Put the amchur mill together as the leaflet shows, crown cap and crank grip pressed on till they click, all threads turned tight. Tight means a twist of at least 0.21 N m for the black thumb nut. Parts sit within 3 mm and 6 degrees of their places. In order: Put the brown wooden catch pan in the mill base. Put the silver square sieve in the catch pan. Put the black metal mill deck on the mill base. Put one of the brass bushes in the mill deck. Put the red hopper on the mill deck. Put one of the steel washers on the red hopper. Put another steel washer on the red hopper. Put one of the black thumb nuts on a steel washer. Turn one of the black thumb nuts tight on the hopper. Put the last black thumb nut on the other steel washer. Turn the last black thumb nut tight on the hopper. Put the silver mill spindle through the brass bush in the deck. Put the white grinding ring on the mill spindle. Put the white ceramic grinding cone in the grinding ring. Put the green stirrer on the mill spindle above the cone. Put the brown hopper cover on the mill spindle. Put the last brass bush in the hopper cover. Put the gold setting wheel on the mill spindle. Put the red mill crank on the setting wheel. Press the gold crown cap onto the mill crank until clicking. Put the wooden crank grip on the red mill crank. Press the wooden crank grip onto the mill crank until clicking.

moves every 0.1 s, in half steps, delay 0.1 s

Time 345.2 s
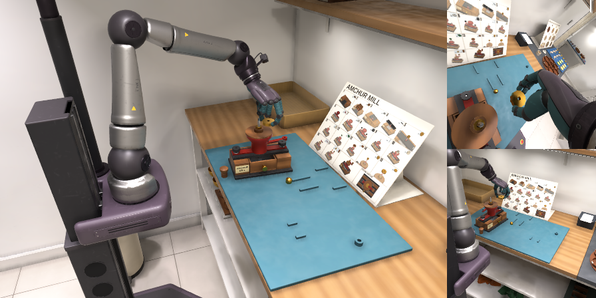C530 R530621507501600500572499430036t515518624i524569625m507569625r490543556l478541551e434542482

R472474596500504502500
R480506562
R490520528
hold
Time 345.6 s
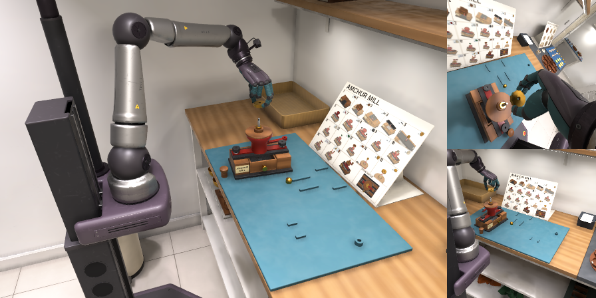C530 R525615525500600499569499428036t516518625i524569625m507569625r490543556l478541551e435545490

hold
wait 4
R498498496
R500498494
Rt500512498
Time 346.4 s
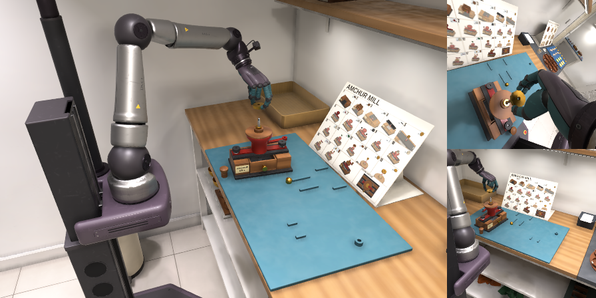C530 R524617527500600499569500428036t516518625i524569625m507569625r490543556l478541551e435546491

hold
hold
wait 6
R498500498
R498504496
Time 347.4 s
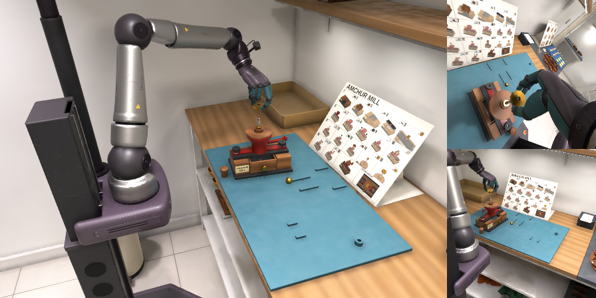C530 R525617526500600499569500428036t516518625i524569625m507569625r490543556l478541551e435545491

R498508496
R498510496500498500500
R498512496500496500500
R498512496
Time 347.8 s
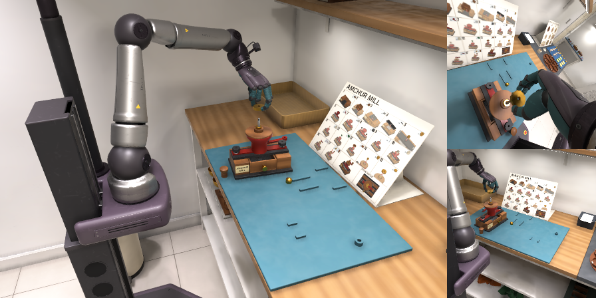C530 R525619526500600499570500428036t516518625i524569625m507569625r490543556l478541551e435546491

R498512496502496500500
R498512498
R498512496500496500500
R498512496
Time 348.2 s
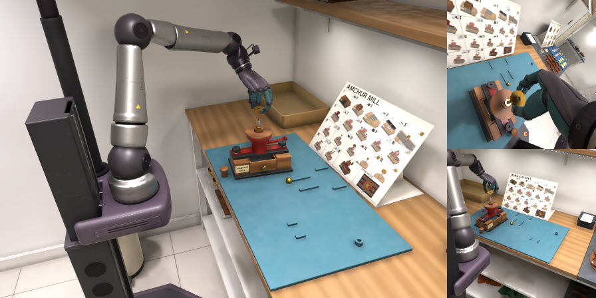C530 R524621526500600500571500430036t516518625i524569625m507569625r490543556l478541551e435545491

R498512496500496498500
R498512498
R498512496502496500500
R498512496500496500500
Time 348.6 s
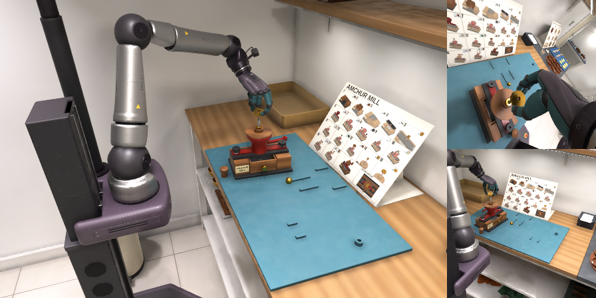C530 R524623526500600500572500431036t516518625i524569625m507569625r490543556l478541551e435545491

R498512496
R498512496
R498512498
R498510498
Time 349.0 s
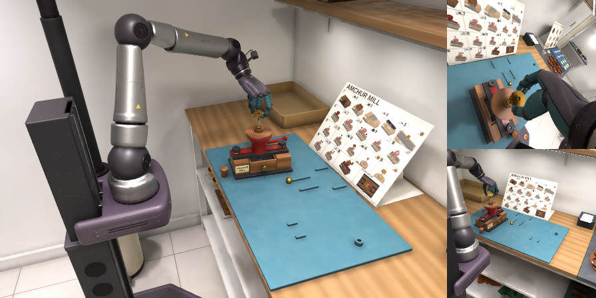C530 R524625526500600500574500432036t516518625i524569625m507569625r490543556l478541551e435546491

hold
R498504496
R498504496
R498504496
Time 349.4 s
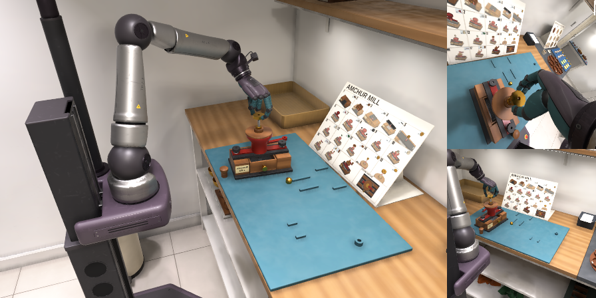C530 R524627526500600500574500432036t516518625i524569625m507569625r490543556l478541551e435546492

R500506498
R500508498
R498510498
R498512496
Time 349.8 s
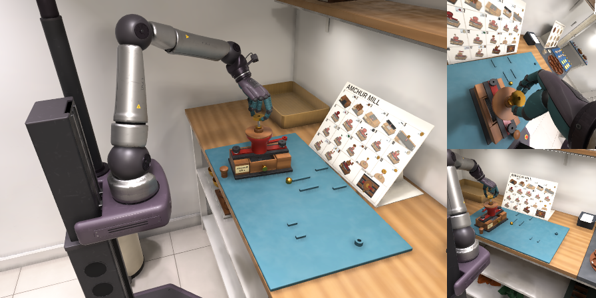C530 R524628526500600500574500432036t516518625i524569625m507569625r490543556l478541551e435546492

R498512496
R498512496
R498510498
R498510498
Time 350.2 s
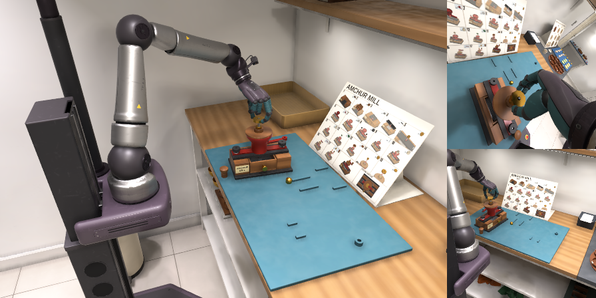C530 R524630526500600500574500432036t516518625i524569625m507569625r490543556l478541551e436546493

R498512498
R498512496
R500512496
R500510496
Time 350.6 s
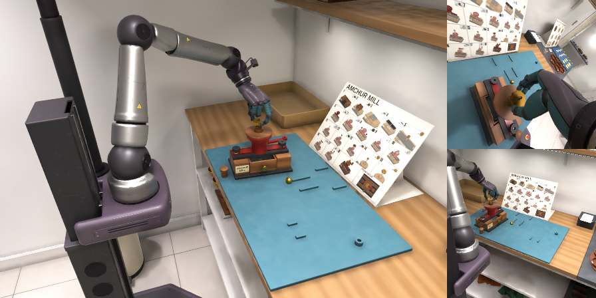C530 R524633526500600500574500432036t516518625i524569625m507569625r490543556l478541551e436547493

R500510498
R498510498
R498510498
R498508498
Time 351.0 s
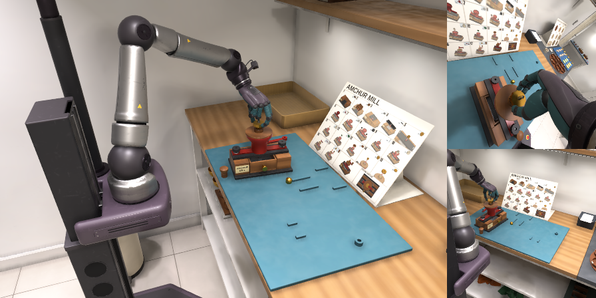C530 R524634526500600500574500432036t516518625i524569625m507569625r490543556l478541551e436547494

R498506498
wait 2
Rt499509498i499496499m500495499
Rt500504500i500498500m500498500
Rt500499500i500501500m500501500
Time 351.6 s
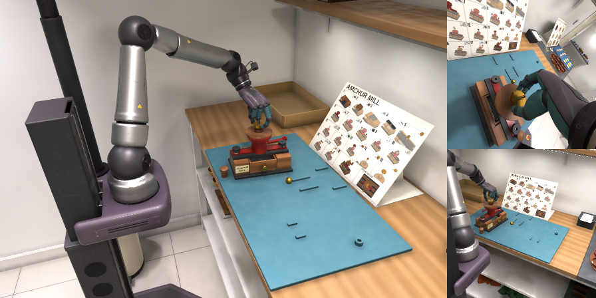C530 R524635526500600500574500432036t516518624i524569625m507569625r490543556l478541551e436548495

Rt500497500i500503500m500503500
Rt500495500i500505500m500505500
Rt500495500i500509500m500509500r500499502l501498502
Rt500499500i500507500m500506500r500498506l500498505
Rt500501500i500503500r500498504l500499504
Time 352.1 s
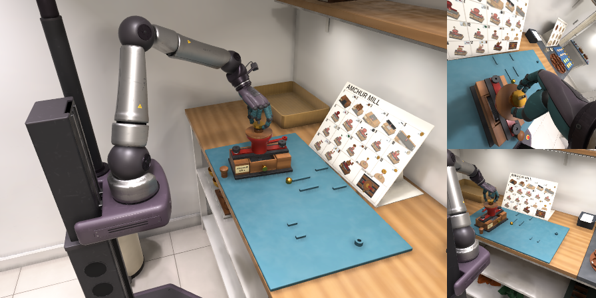C530 R524636526500600500574500432044t515514625i524573626m507573625r490543556l478541551e436548495

R500496496t500502500r500497504l500501504
R502476500r500498504l501500504
R504456506500498500500t499506500i500495500m500495500r500500505l501499504
R518462528500478500500i500494500
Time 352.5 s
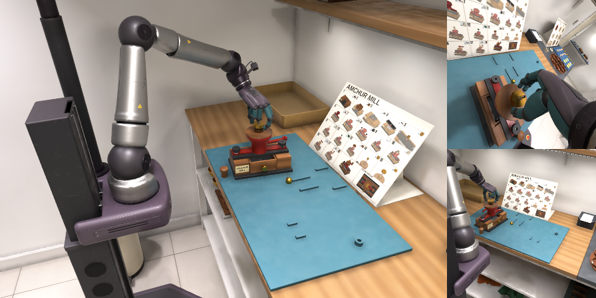C530 R524636526500600500574500432049t516514625i524578626m507578625r490540562l478540556e436548495

R534488552500454502500t500505500m500495500
R546518566498430502500t500504499
R548538568498416502500t500502500
R544546564498410500500
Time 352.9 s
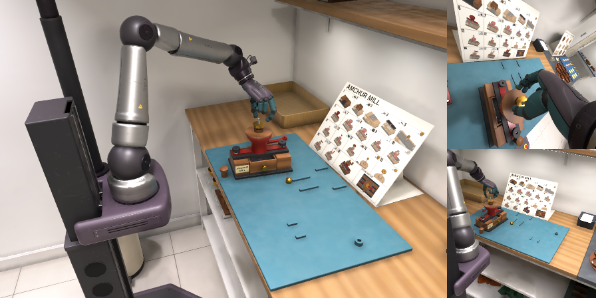C530 R529632532499600499585500447037t515521624i524572626m507572625r490540566l479539559e438548495

R540546558498406500500
R536546556498406498500
R534544552498404498500
R532544552498404498500
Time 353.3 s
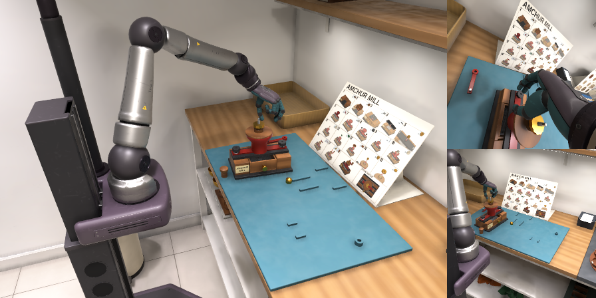C530 R536639542499600497600501494036t515522625i524572626m507572625r490540566l479539559e445549494

R532542550498404498500
R532542548498404498500
R532540548500404498500
R532540548500404496500
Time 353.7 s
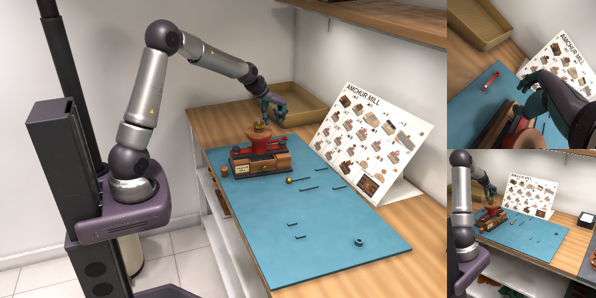C530 R540646550501600494593501538036t515522625i524572626m507572625r490540566l479539559e457551489

R534538548502404496500
R534538550502406496500
R536538550502406498500
R538540552502406498500
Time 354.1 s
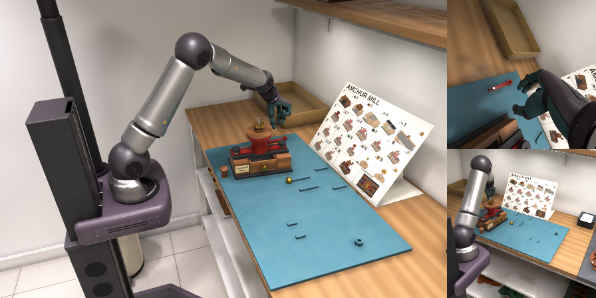C530 R546654559506600494556502583036t515522625i524572626m507572625r490540566l479539559e478559479

R540544554502404496500
R540548554504408496500
R538552550504416498500
R532550540504432498500
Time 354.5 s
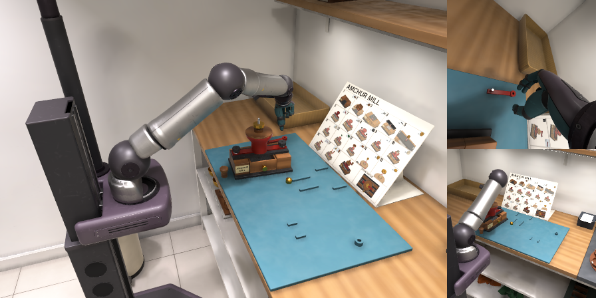C530 R552661568509600498508502600036t515522625i524572626m507572625r490540566l479539559e498580474

R522546528502448498500
R512532514502466498500
R504520506502480500500
hold
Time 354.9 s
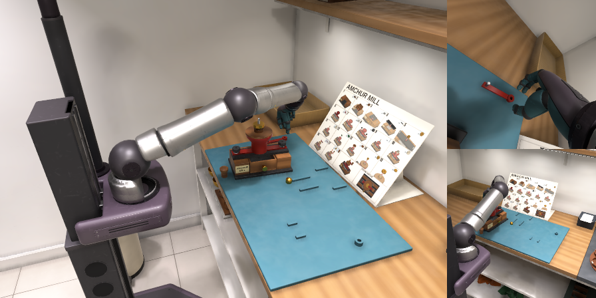C530 R557668574510599502476500597036t515522625i524572626m507572625r490540566l479539559e505599481

R500504500500496500500
hold
hold
hold
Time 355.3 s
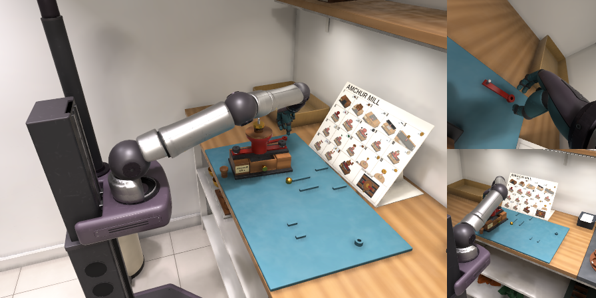C530 R557669574510599503472500596036t515522625i524572626m507572625r490540566l479539559e505601482

R496510498
R496524498
R494540498500498500500
R496548498
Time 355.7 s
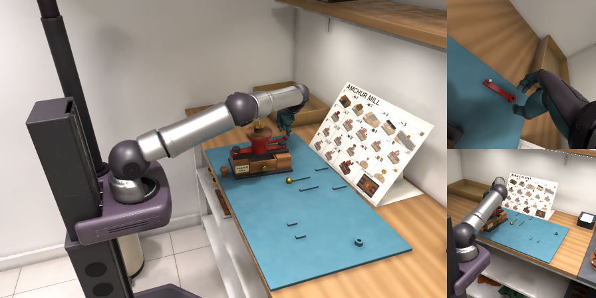C530 R557672575510599503472500596036t515522625i524572626m507572625r490540566l479539559e505602482

R496544498
R498534498
R498520498
hold
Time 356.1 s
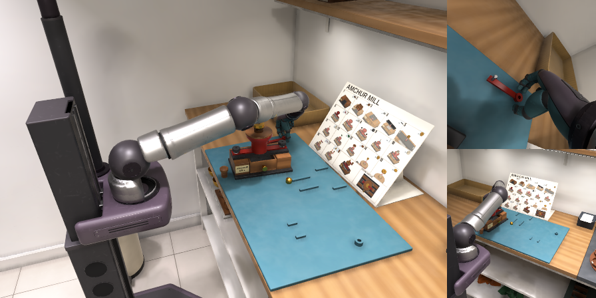C530 R556678575510599503471500596036t515522625i524572626m507572625r490540566l479539559e506606483

hold
Rt500506500i500495500m500495500
hold
Rt500506500i500495500m500495500
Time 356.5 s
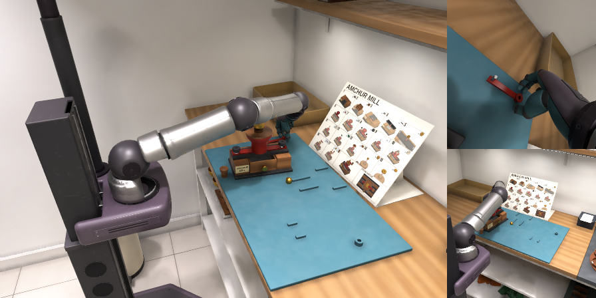C530 R556678575510599503471500596031t515524625i524570626m507569625r490540566l479539559e506606483

Rt500505500i500494500m500495500
Rt500505500i500494500m500495500
Rt500505500i500493500m500495500
Rt500505500i499491499m500495500
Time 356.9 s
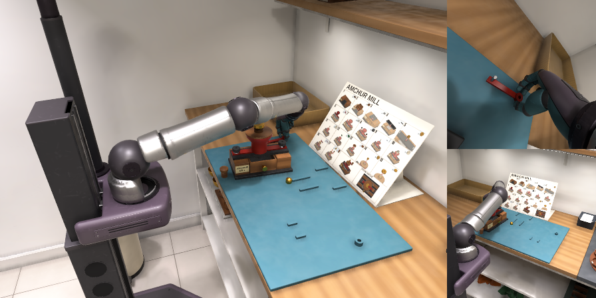C530 R556678575510599504471499596021t515530625i524569626m507564626r490540566l479539559e506606483

Rt500500499i499490499m500500499
Rt500500499i499489498m500500499
Ri500489498
Ri500488498
hold
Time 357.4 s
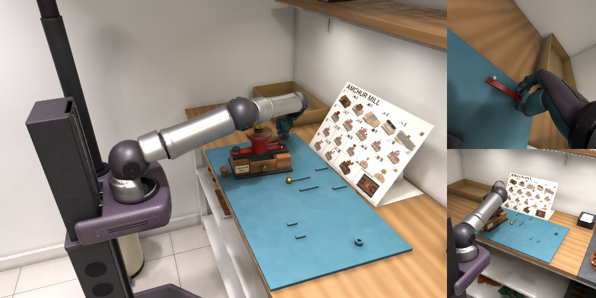C530 R556678576510599504471499596020t515530624i524566627m507563625r490540566l479539559e506606483

Ri499490499
Ri498489498
Ri498492498
Rt501507499i498490497m499497499r500500499l500500499
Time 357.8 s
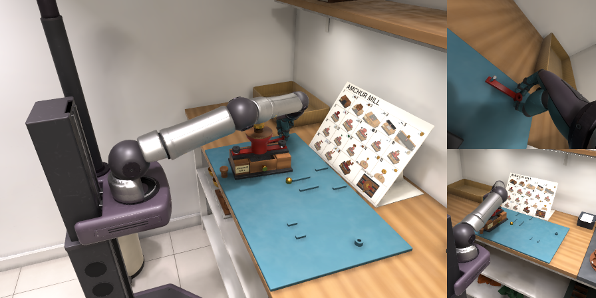C530 R556678576510599504471499596018t515530624i525562628m507563625r490540566l479539559e506606483

Rt501513497i498488496m499494498r500500497l500500498
Rt501516495i497486495m499493497l501500497
Rr500500497
Rt501514495i497484495m500493497r500500497l501501497
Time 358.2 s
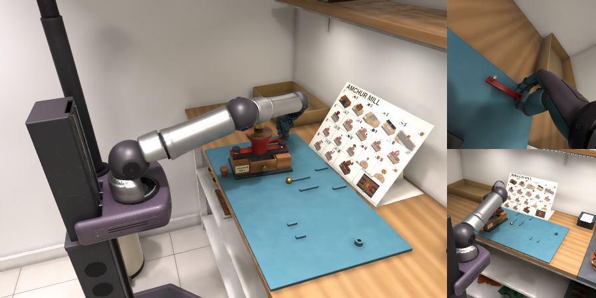C530 R556678576510599504471499596014t515533624i525562627m506562625r490540563l479539557e506606483

hold
Rt501514496r500500497l500500498
Rl500500498
Rr500501497l500500498
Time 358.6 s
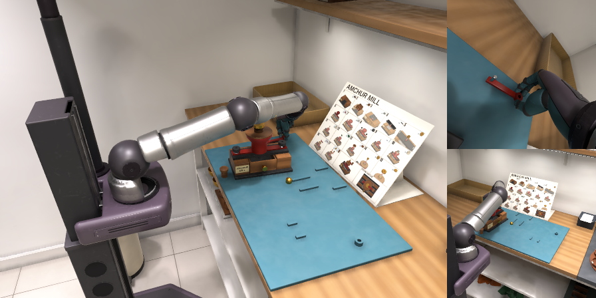C530 R556678576510599504471499596014t515533624i525562627m506561625r490540560l479540554e506606483

hold
Rt501511497i497488496m500495498
R500502490t500504499i499496499m500498499r500499501
R500496492t500499500i500501500m500501500l500500501
R500494492t500497500i500503500m500503500
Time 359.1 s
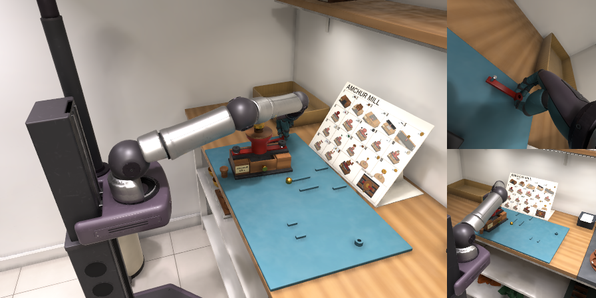C530 R556678575510599504471499596015t515532624i525562627m506562625r490541558l479540553e506606483

Rt500495500i500504500m500505500
Rt500488500i499514498m500512500r500500502l500500502
Rt500492500i498511497m500509500
Rt500495500i499505498m500504500r500501504
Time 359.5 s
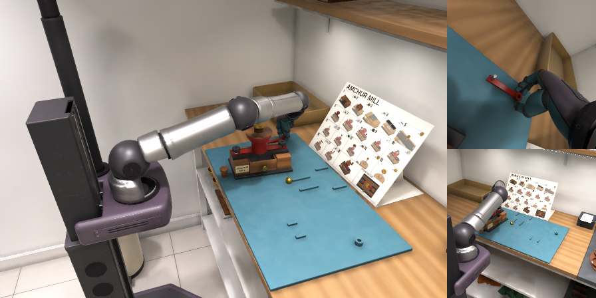C530 R557678575510599503471500596027t515526624i525569627m506568625r490540559l479540554e506606483

Ri499498499r500500504l500500502
Ri500497500r500500504
Rl500500502
Rr499500502
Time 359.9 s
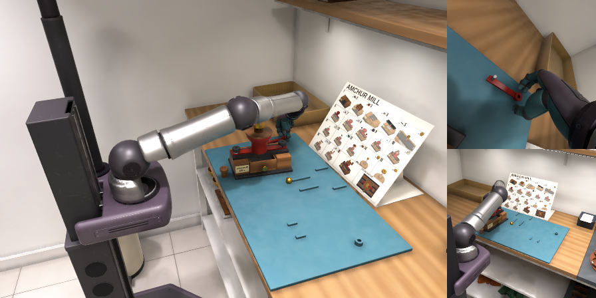C530 R556678575510599503471500596037t515521624i524573625m506573625r491540564l478540556e506605483

Rl500500502
R498498498r500500501
hold
Rl501500501
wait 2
R496504498502498500500
R496508500t500505500i500496500m501496500
R496508500
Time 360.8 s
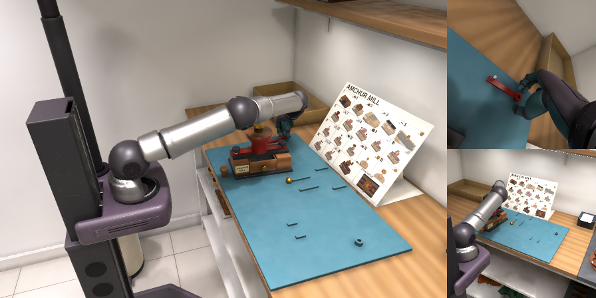C530 R556678575510599503471500596036t515521624i524572625m506572625r490540566l479539559e506605483

R496504498500498500500i500496500m500496500
Rt500504500i500496500m500496500
R498502496t500504500m500496500
Rt500504500i500496500m500496500
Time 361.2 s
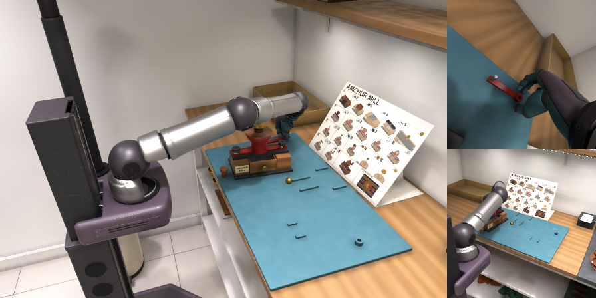C530 R556678575510599504470500595027t515527624i524569625m506567625r490540566l479539559e506606483

Rt500504500i500495500m500496500
Rt500504500i500495500m500496500
Rt500499500i500494500m500496500
Ri500493499m500501500
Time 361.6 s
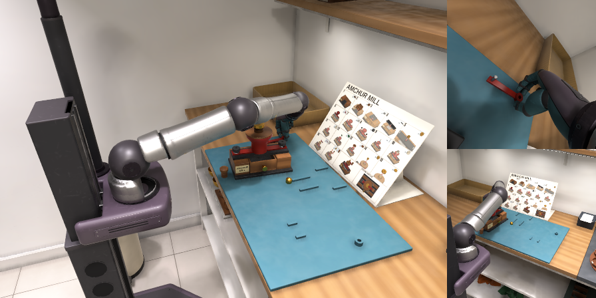C530 R556678575510599504470499595020t515530625i524567626m506563625r490540566l479539559e506606483

Ri500492499
Ri500491499
hold
Ri499492499
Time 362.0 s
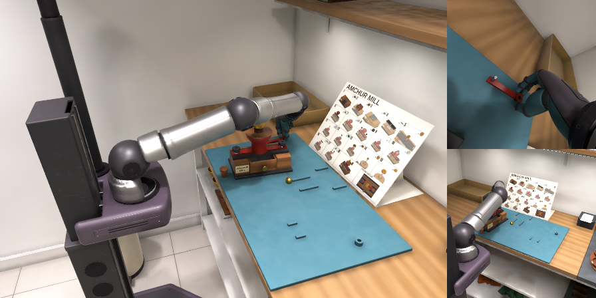C530 R556678575510599504470499595020t515529624i524563626m506564625r490540566l479539559e506606483

Ri499491499
Ri499491499
Rt500502500i499495499m500499500
Rt501508498i498493497m500497499r500500499l500500499
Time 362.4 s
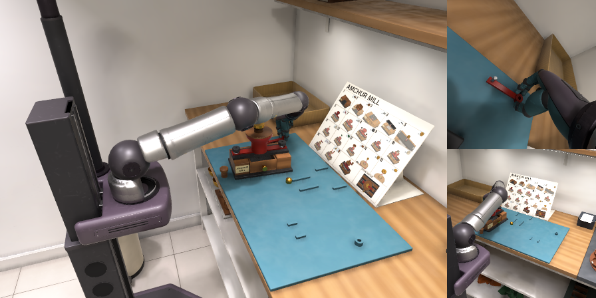C530 R556678576510599504470499595019t515528625i525560627m507564625r490540566l479539559e506606483

Rt501514496i498491496m499494498r500500497l500500497
Rt501516495i498488495m499493497
Rt501514496r500500497l501500497
Rm500493497r500500497l501501498
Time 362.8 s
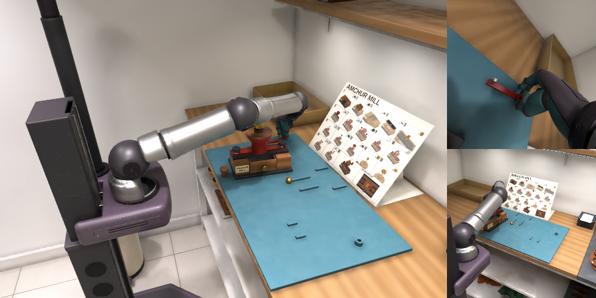C530 R556678575510599504470499595014t515532624i524558626m506562625r490540563l479540557e506606483

Ri498490497r500500497l501501498
Rr500500497l500500498
Rr500500497l500500498
hold
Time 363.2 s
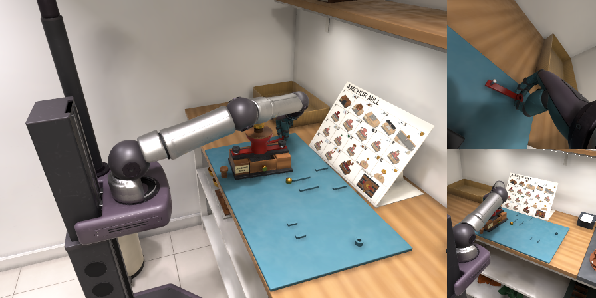C530 R556678575510599504470499595014t515532624i524558626m506562625r491540560l479540554e506606483

Rr500501498l500501498
R500500494
R500482494
R498458494498502498500r499501499l500501499
R496426494500516498500
R492402492500534500500
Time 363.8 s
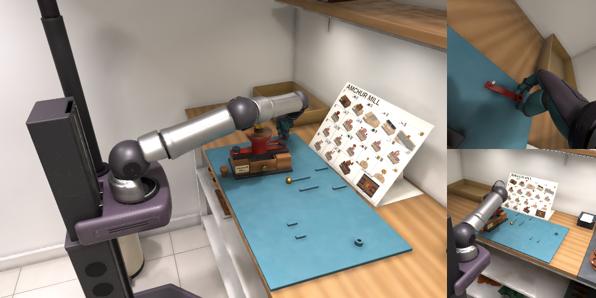C530 R556677575510599503470500595013t514532624i524557626m506562624r490541557l479541552e506605483

R486396484500558500500t502514496r500501499
R482400474500576502500
R474414464500588502500
R472426456500594502500
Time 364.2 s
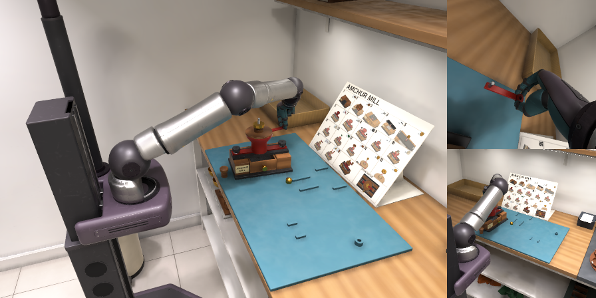C530 R555662573510599500494500600013t514532624i524557626m506562624r490542556l478542551e502588478

R468438454502596500500
R468444452502598500500
R468448450502598500500
R470448448502598500500
